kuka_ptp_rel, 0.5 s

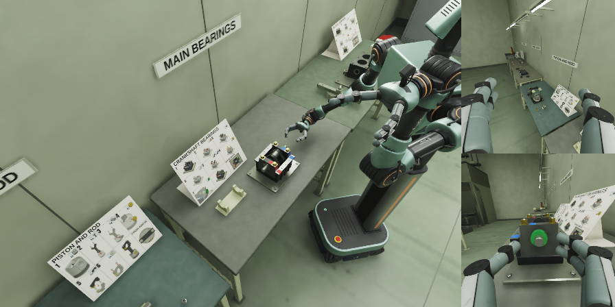R joints -14 23 63 143 -62 -44, 433 -273 140, 76 65 1, 65 -76 0, 57, tips 0 -38 146, 12 37 146, -12 36 146. L joints 77 15 118 1 -115 90, 557 350 878, 95 25 -17, 25 -97 -6, 126, tips 0 75 145, 12 -74 147, -12 -74 147. Torso joints 919. Base. Camera 879 761 1315, -4 -64 -77, -99 15 -7

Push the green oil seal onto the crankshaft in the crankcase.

END
